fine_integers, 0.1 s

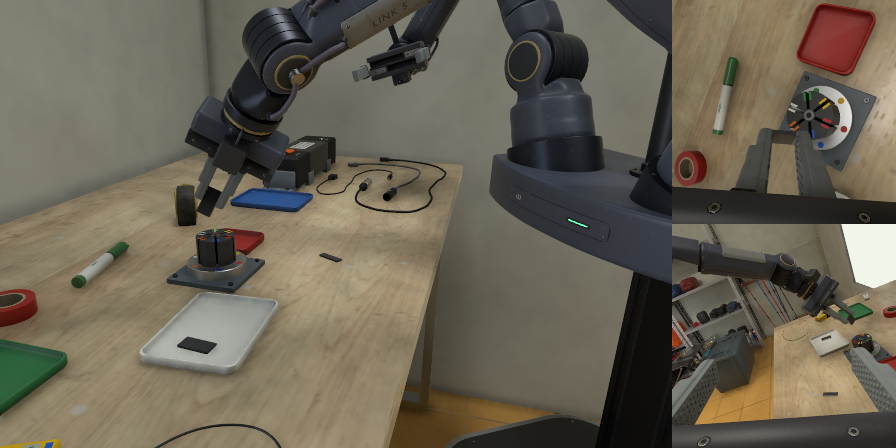R 325 -310 281, 57 82 -7, 77 -56 -30, 110. L 670 -63 130, 33 -48 -81, -86 20 -47, 19. Camera 712 614 319, -28 -90 -33, -95 30 1
32464,-30962,28123,-17477,-6004,-13912,11000,67016,-6253,13020,17356,-24210,9601,1879

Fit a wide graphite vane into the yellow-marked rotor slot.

32451,-30971,28133,-17480,-6015,-13919,11000,66502,-6859,13040,18696,-22296,9571,1307
